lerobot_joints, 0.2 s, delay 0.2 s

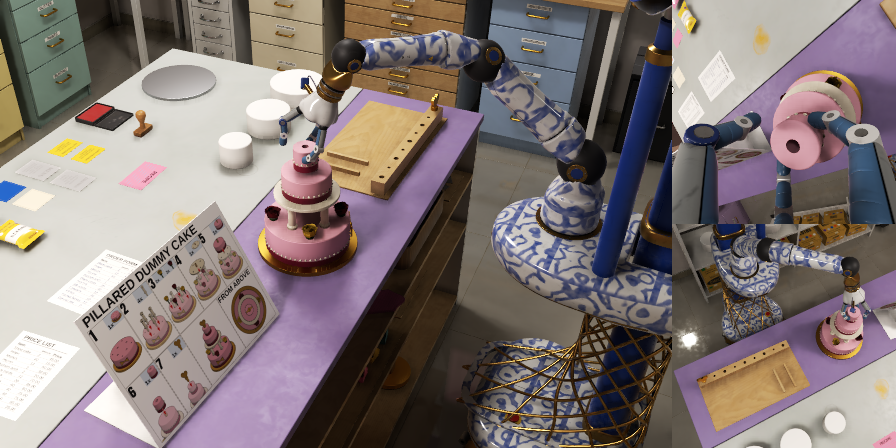R joints -3 46 59 57 132 -71 23, 638 320 287, 39 19 -90, -80 -41 -44, 61, tips 0 -38 147, 34 19 147, -34 19 147. Torso joints 498. Base. Camera -163 1659 1245, 37 -71 -60, -88 -47 0
{"j1.pos": -3.0, "j2.pos": 45.8, "j3.pos": 59.2, "j4.pos": 56.6, "j5.pos": 131.6, "j6.pos": -70.6, "j7.pos": 23.5, "grip.pos": 43, "thumb_x.pos": 0.0, "thumb_y.pos": -37.9, "thumb_z.pos": 146.6, "index_x.pos": 34.0, "index_y.pos": 19.3, "index_z.pos": 146.7, "middle_x.pos": -33.7, "middle_y.pos": 19.0, "middle_z.pos": 146.6, "t1.pos": 498.5, "forward.pos": 0.0, "left.pos": 0.0, "turn_left.pos": 0.0}

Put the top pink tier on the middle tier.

{"j1.pos": -2.5, "j2.pos": 45.9, "j3.pos": 59.0, "j4.pos": 58.3, "j5.pos": 131.4, "j6.pos": -69.2, "j7.pos": 24.1, "grip.pos": 32, "thumb_x.pos": 0.0, "thumb_y.pos": -38.3, "thumb_z.pos": 147.1, "index_x.pos": 10.5, "index_y.pos": 15.3, "index_z.pos": 140.2, "middle_x.pos": -12.2, "middle_y.pos": 16.0, "middle_z.pos": 140.7, "t1.pos": 498.5, "forward.pos": 0.0, "left.pos": 0.2, "turn_left.pos": 0.0}
